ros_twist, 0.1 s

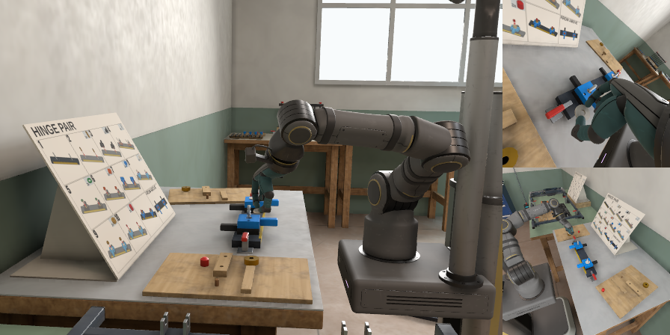R 378 242 85, 9 4 -99, 35 -94 -1, 11, tips 14 22 91, 15 54 92, 5 37 55. Base. Camera 336 1143 327, 7 -98 -17, -100 -7 2

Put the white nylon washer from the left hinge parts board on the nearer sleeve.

twist: {linear: {x: 0.052, y: -0.165, z: -0.001}, angular: {x: 0.00, y: 0.00, z: 0.00}}
gripper: {position: 0.000}
thumb: {thumb_x: 0.000, thumb_y: 0.000, thumb_z: 0.000}
index: {index_x: 0.000, index_y: 0.000, index_z: 0.000}
middle: {middle_x: 0.000, middle_y: 0.000, middle_z: 0.000}
cmd_vel: {linear: {x: 0.000, y: 0.000}, angular: {z: 0.00}}
